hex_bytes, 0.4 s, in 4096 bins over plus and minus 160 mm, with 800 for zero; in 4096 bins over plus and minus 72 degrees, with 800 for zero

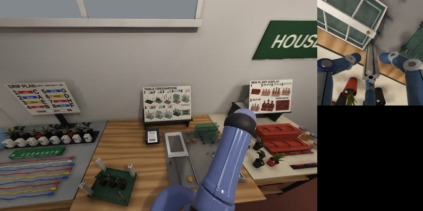R 520 684 461, 0 100 -1, -9 1 100, 38, tips 0 -27 146, 24 14 147, -24 14 146. Base. Camera 805, 0 58 81, 100 0 0

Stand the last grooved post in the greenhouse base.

806805811800800800C388008297FC7E17EB8038277F2801800800800
